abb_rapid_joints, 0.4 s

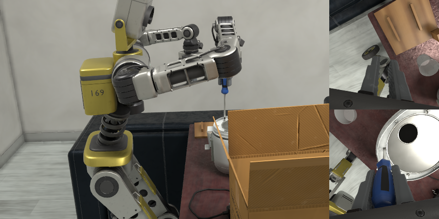R joints 101 8 -80 91 -77 100 -148, 380 42 322, -2 2 -100, 80 -60 -3, 24. L joints 96 96 -87 127 95 -98 74, 290 390 243, -1 0 -100, 69 -73 0, 15. Torso joints 396. Base. Camera 128 -1618 817, 1 94 -33, 100 -4 -7
T_ROB_R: MoveAbsJ [101.3,7.6,-80.1,90.5,-77.1,99.8,-147.7], vmax, fine, tool0;
T_ROB_R: g_MoveTo 23.9;
T_ROB_L: MoveAbsJ [96.3,96.2,-86.7,126.8,95.5,-98.4,74.4], vmax, fine, tool0;
T_ROB_L: g_MoveTo 14.5;
Set_torso [395.7];
Set_base [0.0,0.0,0.0];

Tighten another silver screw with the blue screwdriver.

T_ROB_R: MoveAbsJ [103.1,4.7,-82.7,90.0,-77.5,100.0,-129.8], vmax, fine, tool0;
T_ROB_R: g_MoveTo 0.0;
T_ROB_L: MoveAbsJ [96.3,96.0,-86.7,126.7,95.6,-98.5,74.5], vmax, fine, tool0;
